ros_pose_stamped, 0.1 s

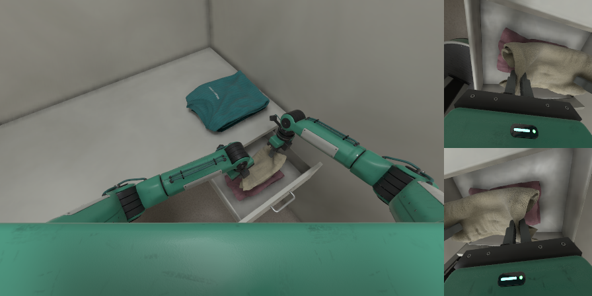R 578 -236 808, -13 17 -98, 56 -80 -22, 10. L 475 -86 808, 11 -17 -98, 56 -80 20, 10. Base. Head 0 57. Camera 125 -2 1567, 54 0 -84, 0 -100 0
right_pose: {position: {x: 0.5778, y: -0.2359, z: 0.8076}, orientation: {x: -0.949, y: -0.297, z: 0.037, w: 0.102}}
right_gripper: {position: 0.0097}
left_pose: {position: {x: 0.4749, y: -0.0857, z: 0.8079}, orientation: {x: 0.949, y: 0.298, z: 0.029, w: 0.098}}
left_gripper: {position: 0.0104}
base: {forward: 0.0000, left: 0.0000, turn_left: 0.000}
head: {pan: -0.001, tilt: 0.998}

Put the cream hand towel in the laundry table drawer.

right_pose: {position: {x: 0.5785, y: -0.2362, z: 0.7859}, orientation: {x: -0.948, y: -0.299, z: 0.036, w: 0.101}}
right_gripper: {position: 0.0051}
left_pose: {position: {x: 0.4749, y: -0.0855, z: 0.7860}, orientation: {x: 0.948, y: 0.300, z: 0.029, w: 0.099}}
left_gripper: {position: 0.0062}
head: {pan: -0.001, tilt: 0.996}
